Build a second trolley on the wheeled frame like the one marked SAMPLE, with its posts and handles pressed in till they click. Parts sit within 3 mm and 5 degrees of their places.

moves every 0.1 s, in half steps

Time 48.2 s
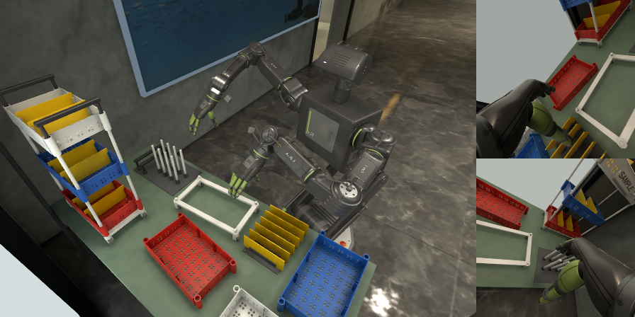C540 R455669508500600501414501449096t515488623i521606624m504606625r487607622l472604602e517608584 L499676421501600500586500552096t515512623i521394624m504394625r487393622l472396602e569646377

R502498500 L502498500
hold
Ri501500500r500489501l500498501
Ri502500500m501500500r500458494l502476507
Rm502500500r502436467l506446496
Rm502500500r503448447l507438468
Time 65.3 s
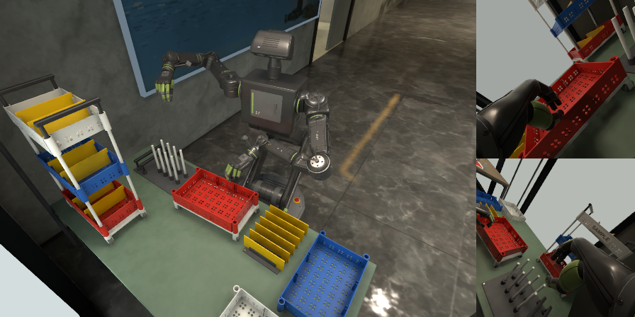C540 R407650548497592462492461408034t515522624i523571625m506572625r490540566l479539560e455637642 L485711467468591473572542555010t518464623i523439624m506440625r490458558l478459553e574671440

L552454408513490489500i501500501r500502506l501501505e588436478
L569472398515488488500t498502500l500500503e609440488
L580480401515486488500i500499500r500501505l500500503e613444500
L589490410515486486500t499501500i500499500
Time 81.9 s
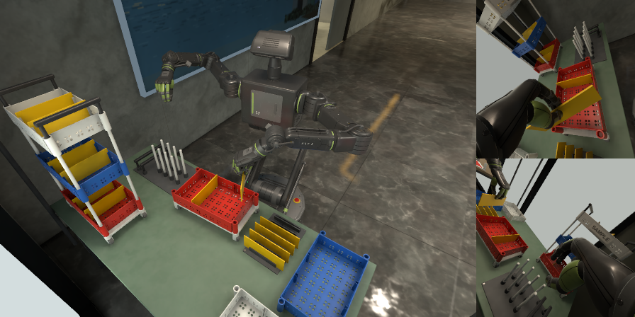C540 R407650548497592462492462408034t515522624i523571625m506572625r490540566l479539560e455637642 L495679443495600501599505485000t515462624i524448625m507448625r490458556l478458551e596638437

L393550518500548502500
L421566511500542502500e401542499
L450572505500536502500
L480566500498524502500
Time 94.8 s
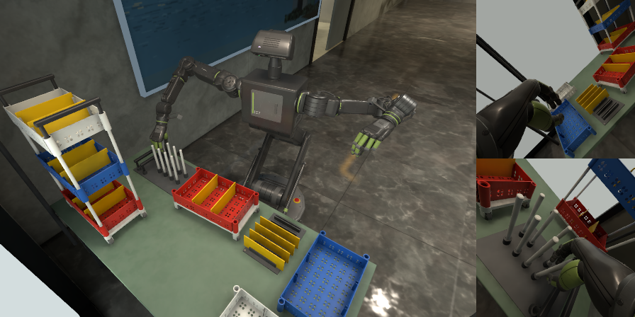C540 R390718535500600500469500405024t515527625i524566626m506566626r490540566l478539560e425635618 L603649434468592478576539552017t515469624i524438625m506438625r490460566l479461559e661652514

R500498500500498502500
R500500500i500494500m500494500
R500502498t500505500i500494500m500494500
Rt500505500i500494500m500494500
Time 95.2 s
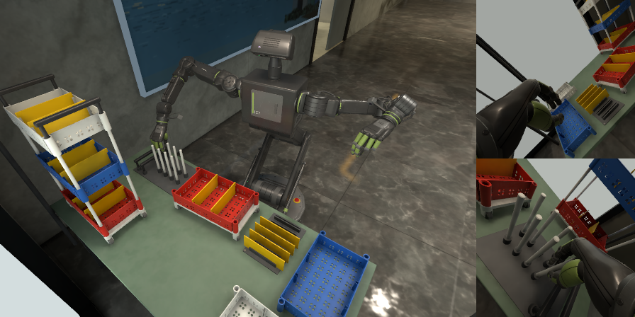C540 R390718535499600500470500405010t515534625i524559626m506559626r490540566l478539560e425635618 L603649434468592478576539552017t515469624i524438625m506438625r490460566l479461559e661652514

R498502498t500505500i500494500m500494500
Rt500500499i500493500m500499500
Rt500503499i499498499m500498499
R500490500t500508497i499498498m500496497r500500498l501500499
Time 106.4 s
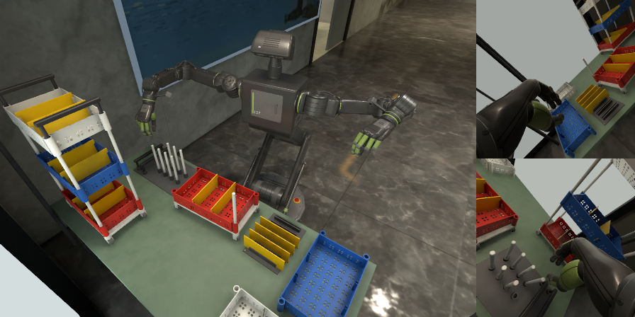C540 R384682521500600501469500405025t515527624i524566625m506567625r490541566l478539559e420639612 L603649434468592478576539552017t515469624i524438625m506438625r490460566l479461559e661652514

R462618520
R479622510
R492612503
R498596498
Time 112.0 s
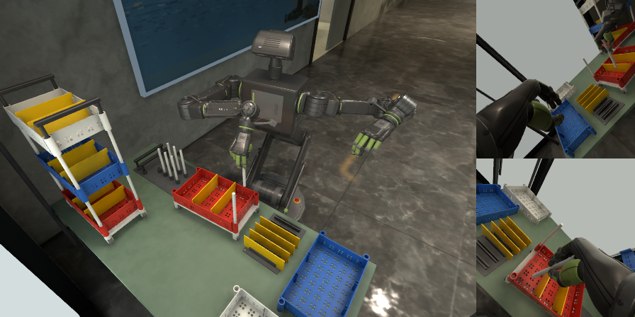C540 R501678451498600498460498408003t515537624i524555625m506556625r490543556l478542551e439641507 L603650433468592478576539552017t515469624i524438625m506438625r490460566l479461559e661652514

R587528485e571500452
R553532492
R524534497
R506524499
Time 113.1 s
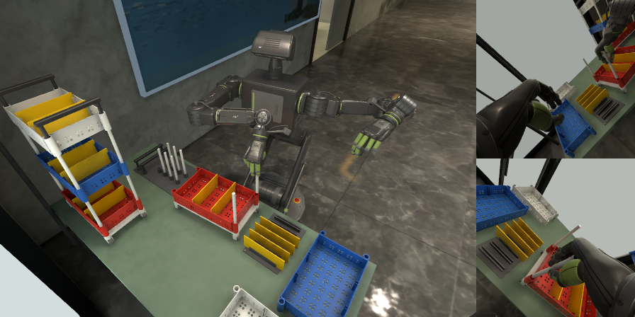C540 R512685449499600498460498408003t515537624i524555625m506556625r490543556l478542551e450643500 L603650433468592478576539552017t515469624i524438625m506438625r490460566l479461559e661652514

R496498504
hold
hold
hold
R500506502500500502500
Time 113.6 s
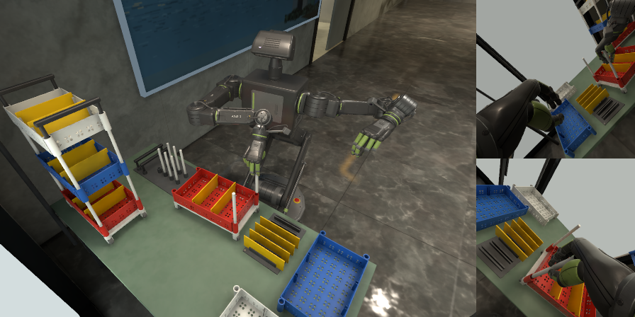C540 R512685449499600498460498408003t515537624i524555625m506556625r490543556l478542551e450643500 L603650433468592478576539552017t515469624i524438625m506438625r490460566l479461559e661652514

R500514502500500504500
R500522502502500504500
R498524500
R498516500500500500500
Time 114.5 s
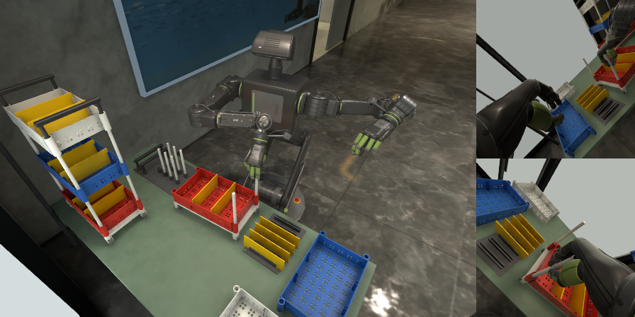C540 R512691450496600499460497408003t515537624i524555625m506556625r490543556l478542551e451646499 L603650433468592478576539552017t515469624i524438625m506438625r490460566l479461559e661652514

R498522500
R498522500
R498526500
R496532500
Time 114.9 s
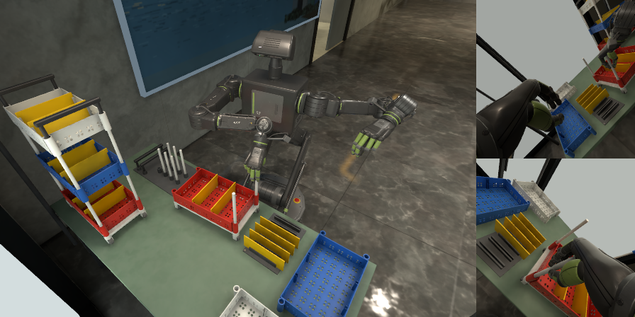C540 R512694449496600498460497408003t515537624i523554625m506556625r490543556l478542551e451648499 L603649434468592478576539552017t515469624i524438625m506438625r490460566l479461559e661652514

R496536500
R496536500t501511497i500496499
R496530500
hold
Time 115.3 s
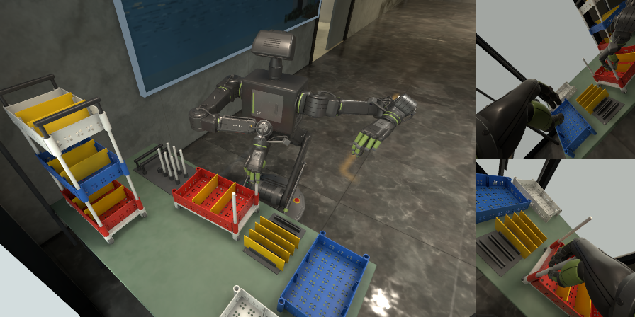C540 R512697449497600498460497408003t515536625i523553624m506554624r490543556l478542551e451650500 L603649434468592478576539552017t515469624i524438625m506438625r490460566l479461559e661652514

hold
R496518502t501510497i499498499m500497499
R496512502t500503499i500499500m500499500e500500500
R498508500t500499500i500501500m500501500e504494498
R498504500t500497500i500503500m500503500
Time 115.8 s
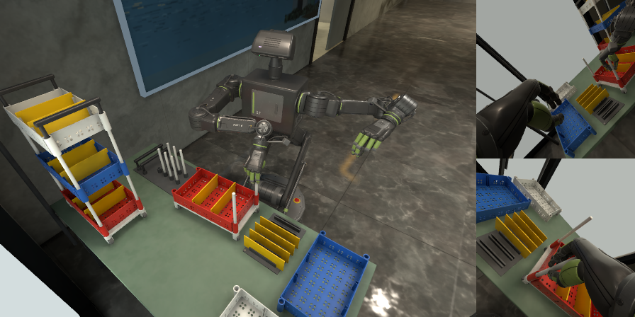C540 R512697449497600499460498408005t515534625i524553625m506555624r490543556l478542551e451649500 L603650433468592478576539552017t515469624i524438625m506438625r490460566l479461559e661652514

R498498502t500495500i500505500m500506500
R498490502t500491499i500514500m500512500r500498504l500498504
R498468502m500510501l500499503
R498440502t500496500i500508501r500498507l501498506
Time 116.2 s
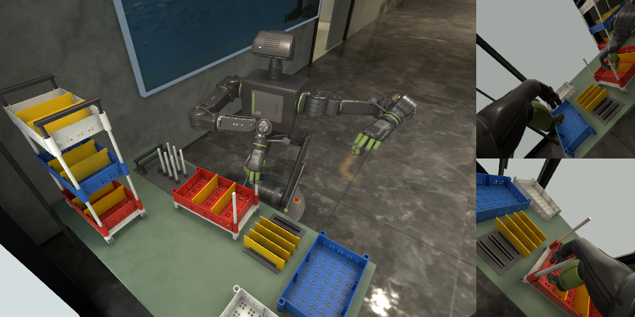C540 R512695449497600499460498408023t515527624i524564625m506565624r490542559l478540554e451648499 L603650433468592478576539552017t515469624i524438625m506438625r490460566l479461559e661652514

R498414502m501502501r500499504e506450497
R496400502t500501500l500500503e502418504
R489398505r500500502l500500502e495410513
R471406513t500501500r500500502l500500502e481414526
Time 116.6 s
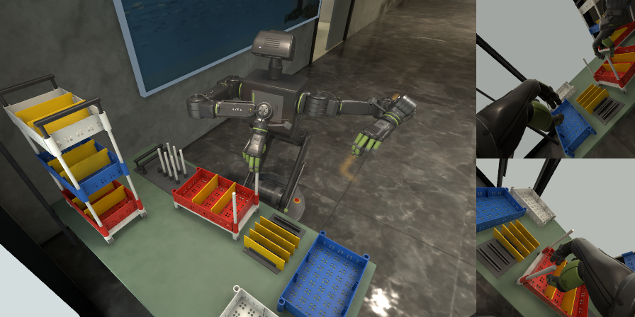C540 R511675450497600499460497408026t515526624i524567626m507567625r490541563l478540558e450633501 L603650433468592478576539552017t515469624i524438625m506438625r490460566l479461559e661652514

R437432531500498500500e447442546
R402462547r500500502e415476566
R387484556502498498500e404502579
R386490561502498498500r500499501
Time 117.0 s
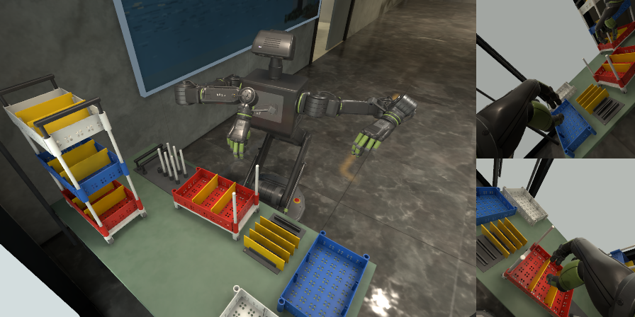C540 R496665457497600498461497408025t515527624i524567626m507567625r490541565l478539559e434626514 L603649433468592478576539552017t515469624i524438625m506438625r490460566l479461559e661652514

R388496562
R392498564500498500500
R392504566502496500500
R393508568e439526627
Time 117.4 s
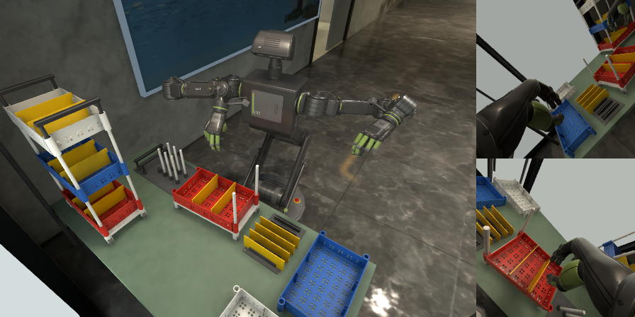C540 R470665472498600499463498407025t515527625i524567626m507567625r490540566l478539559e416631537 L603649433468592478576539552017t515469624i524438625m506438625r490460566l479461559e661652514

R393510570502498500500e452534632
R395512572e465536639
R397518571502498500500
R397522573
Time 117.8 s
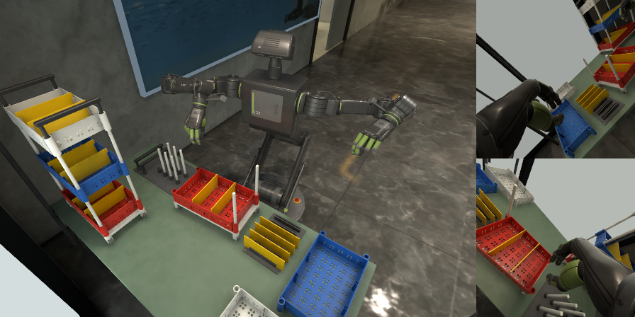C540 R448668487498600500465499406025t515527625i524567626m507567625r490540566l478539559e408639567 L603649433468592478576539552017t515469624i524438625m506438625r490460566l479461559e661652514

R397526573500498500500
R400528575500498500500
R403534575502498498500
R405538575
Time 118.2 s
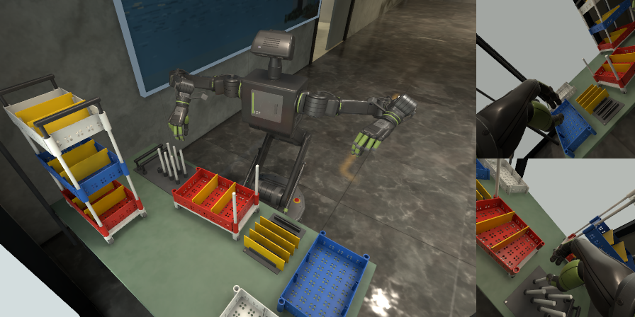C540 R427674503499600500466500406025t515527625i524567626m507567625r490540566l478539559e413643597 L603649434468592478576539552017t515469624i524438625m506438625r490460566l479461559e661652514

R407542574500498500500
R412548576
R416558576502498500500e548496573
R423568569502498500500e540500554
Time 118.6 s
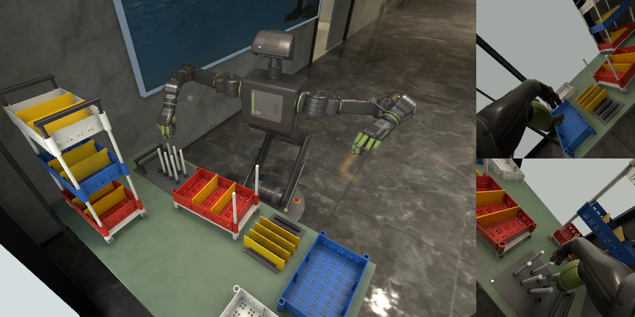C540 R408685520500600500468500405025t515527625i524567626m507567625r490540566l478539559e424643617 L603649434468592478576539552017t515469624i524438625m506438625r490460566l479461559e661652514

R443586548e528498535
R467600530500498500500e511498513
R485602514
R494590503
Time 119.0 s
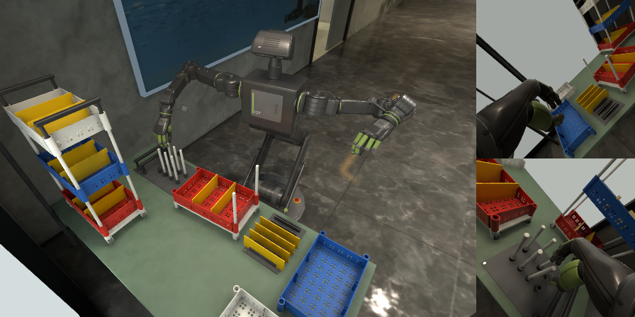C540 R399705528500600500469500405025t515527625i524567626m507567625r490540566l478539559e427643621 L603649434468592478576539552017t515469624i524438625m506438625r490460566l479461559e661652514

R500578498
R502564498
R502538498
hold
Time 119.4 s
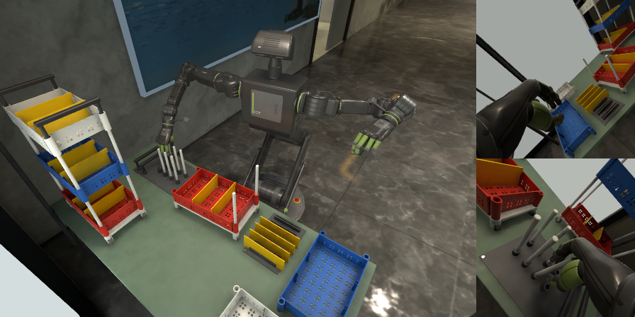C540 R400718528500600500469500405025t515527625i524567626m507567625r490540566l478539559e424643618 L602649434468592478576539552017t515469624i524438625m506438625r490460566l479461559e661652514

hold
hold
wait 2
R500500496
hold
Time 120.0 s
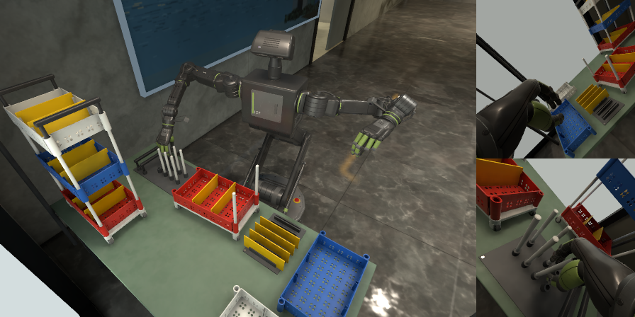C540 R400718527500600500469500405025t515527625i524567626m507567625r490540566l478539559e424643618 L603649434468592478576539552017t515469624i524438625m506438625r490460566l479461559e661652514

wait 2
Rt500505500i500494500m500495500
R498500500502500500500
R498502500t500505500i500494500m500495500
Rt500505500i500494500m500495500
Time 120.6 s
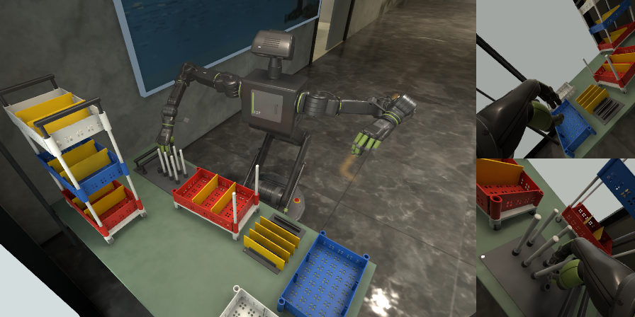C540 R400719528500600501469501405016t515531625i524561626m507562625r490540566l478539559e424643618 L603649434468592478576539552017t515469624i524438625m506438625r490460566l479461559e661652514

R500504498t500505500i500494500m500495500
Rt500505500i500494500m500495500
Rt500505500i500493500m500495500
Rt500501500i500496500m500499500
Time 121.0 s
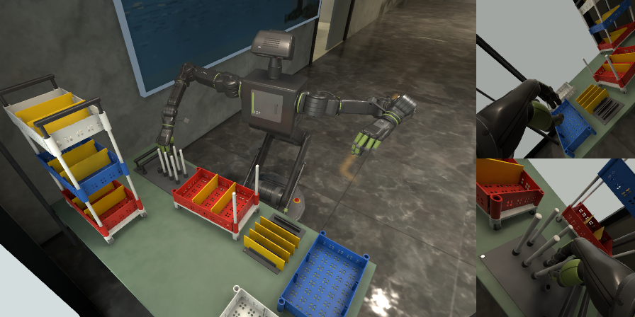C540 R400719527500600501469501405006t515535625i524555626m507558626r490540566l478539559e424643618 L603649434468592478576539552017t515469624i524438625m506438625r490460566l479461559e661652514

R498488500t500506498i499497498m499498499
R498472500t501510496i498497497m499496497r500500497l501500498
R500452498t501512496
R500436498t501508497m500497498r500500497l501500497
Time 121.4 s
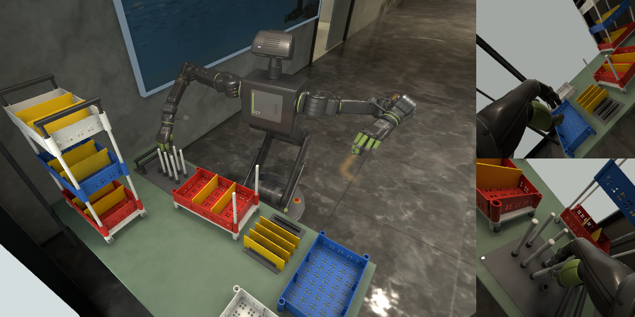C540 R400714527500600501469501405004t515537624i523554625m506557625r490540564l479539558e425642619 L602649434468592478576539552017t515469624i524438625m506438625r490460566l479461559e661652514

R500414500500502500500t500506498r500500497
R502396500r500500497l500500498e514504517
R504382500500502500500i500496499m500496498r500500497l500500498e509508509
R506374495500502500500t501507498m500495498r500500497l500501498e500506498
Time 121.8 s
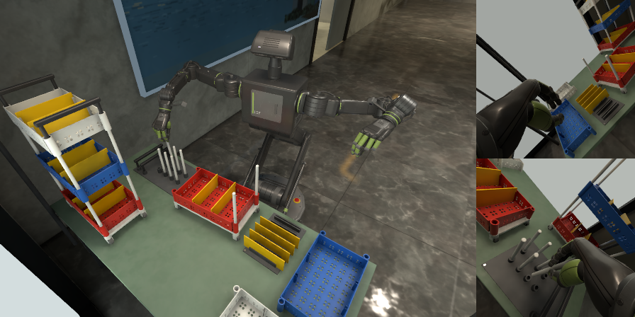C540 R400692528500600500468500405004t515537624i523554625m506558625r490540560l479540555e428643623 L603649434468592478576539552017t515469624i524438625m506438625r490460566l479461559e661652514

R509372489500502500500t501508497i499495498l500501498e489504487
R512374479500502498500t501510497m500494498r500501498l500501498e472504467
R517386456500502498500l500501498
R523402429500504500500r500501498l500501498
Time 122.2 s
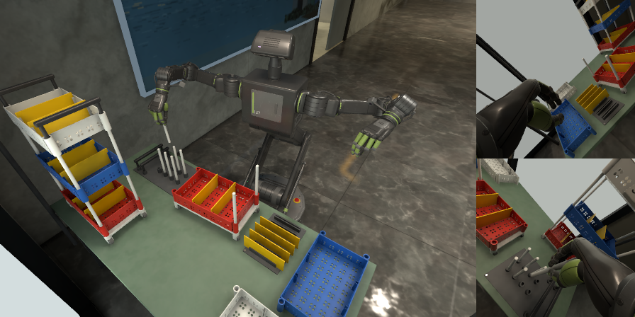C540 R403666523500600499466499406003t515537624i523554625m506557625r490540558l478541553e422643615 L603649434468592478576539552017t515469624i524438625m506438625r490460566l479461559e661652514

R528438402r499501499
R530472384500502500500t500508498i499496499m500495498r499501499
R529504376500504500500t500506498i499497499m500496498r499502499
R527526376
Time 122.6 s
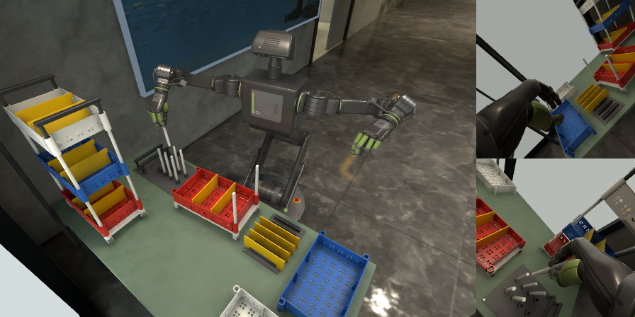C540 R409658500500600500464500407004t515537624i523554625m506558625r490542557l478542551e411642591 L602649433468592478576539552017t515469624i524438625m506438625r490460566l479461559e661652514

R525542381498502500500t500507498
R524552383498502500500t500509497i499496499m499495498
R520560387498504500500t500510497m499494498e496510406
R516566392
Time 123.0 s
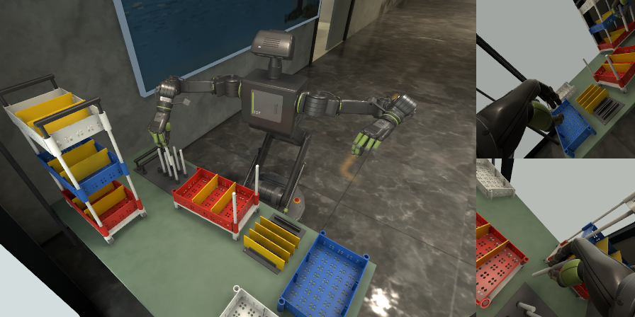C540 R415669475500600500462500408004t515537624i523554625m506557625r490542556l478542551e408644568 L603649433468592478576539552017t515469624i524438625m506438625r490460566l479461559e661652514

R514562406498502502500i499495498m500494497
R510560426t500510497
R505556455
R502548480
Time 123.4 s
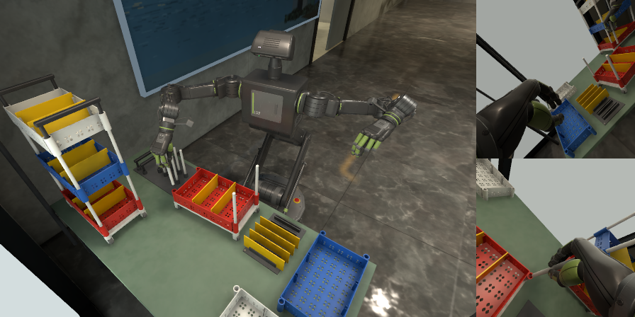C540 R418681458499600500461499408003t515537624i523553625m506557625r490542556l478542551e410648554 L603650433468592478576539552017t515469624i524438625m506438625r490460566l479461559e661652514

R499528494498502500500
R498512500
R498502500498500500500
hold
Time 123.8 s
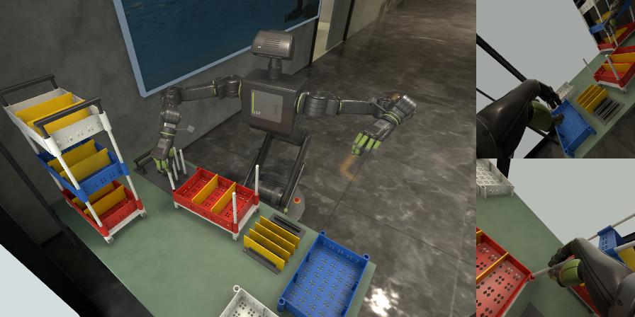C540 R418685458499600499460498408003t515537624i523553625m506557625r490542556l478542551e410650554 L603649433468592478576539552017t515469624i524438625m506438625r490460566l479461559e661652514

hold
R498498502
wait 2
R498500502
R498500504
hold
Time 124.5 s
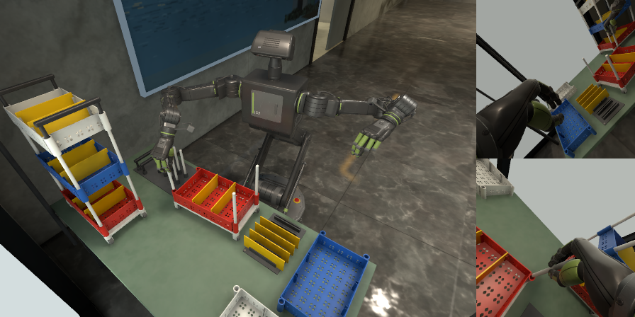C540 R418685458499600498460498408003t515537624i523553625m506557625r490542556l478542551e410650555 L603650433468592478576539552017t515469624i524438625m506438625r490460566l479461559e661652514

hold
hold
R500506500502500502500
R502512500506500503500
R500514500
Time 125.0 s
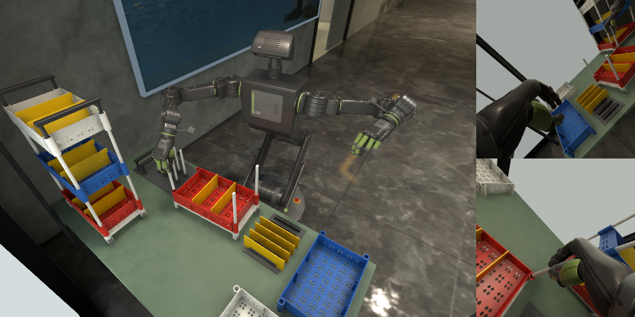C540 R418687458498600501460500408003t515537624i523553625m506557625r490542556l478542551e410650554 L603649433468592478576539552017t515469624i524438625m506438625r490460566l479461559e661652514

R498512500
R498514500
R498516502
R500512502
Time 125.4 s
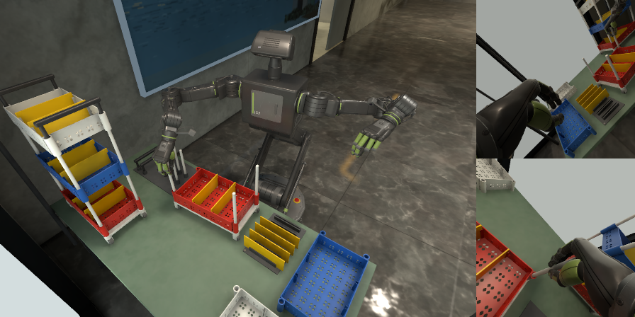C540 R418690458497600501460500408003t515537624i523553625m506557625r490542556l478542551e410651554 L603649433468592478576539552017t515469624i524438625m506438625r490460566l479461559e661652514

hold
hold
R498498500
R498500500
R498508500
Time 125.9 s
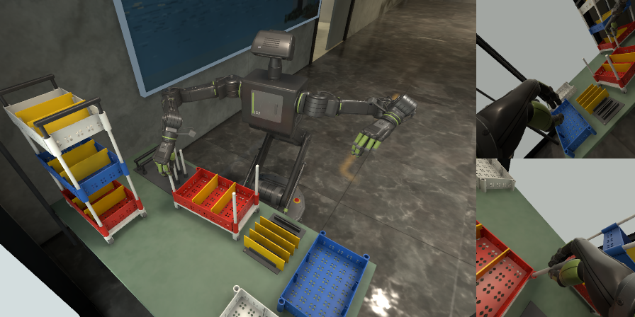C540 R418691458497600501460500408003t515537624i523553625m506557625r490542556l478542551e410652554 L603649433468592478576539552017t515469624i524438625m506438625r490460566l479461559e661652514

R498518498
R498522498
R498522500
R498524500
